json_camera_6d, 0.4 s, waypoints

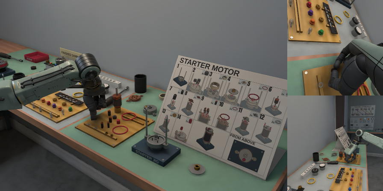R -188 89 1153, 11 94 32, -9 -31 95, 1, tips 22 42 129, 25 69 131, 8 54 76, -14 51 67. Base. Camera 580, -1 -91 -42
{"arm": {"position": [-0.188, 0.089, 1.153], "rotation": [-0.990, 0.130, -0.053, -0.091, -0.308, 0.947], "gripper": 0.001, "thumb": [0.022, 0.042, 0.129], "index": [0.025, 0.069, 0.131], "middle": [0.008, 0.054, 0.076], "ring": [-0.014, 0.051, 0.067]}, "base": [0.000, 0.000, 0.000]}

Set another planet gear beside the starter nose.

{"arm": {"position": [-0.186, 0.078, 1.146], "rotation": [-0.990, 0.129, -0.050, -0.089, -0.311, 0.946], "gripper": 0.000, "thumb": [0.023, 0.047, 0.126], "index": [0.026, 0.064, 0.128], "middle": [0.008, 0.054, 0.076], "ring": [-0.013, 0.051, 0.067]}, "base": [0.000, 0.000, -0.001]}
